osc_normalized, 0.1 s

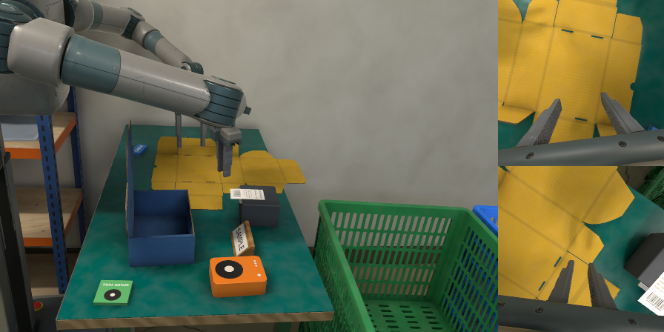R 576 107 75, 6 7 -100, 36 -93 -5, 28. L 486 334 73, 2 -24 -97, -96 -26 5, 80. Base. Camera 358 -1138 695, 21 88 -43, 98 -19 9

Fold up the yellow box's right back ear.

[0.031, -0.040, 0.007, -0.028, 0.016, -0.109, 0.70, 0.026, -0.007, -0.014, -0.017, -0.015, -0.113, -0.38, 0.000, 0.000, 0.000]
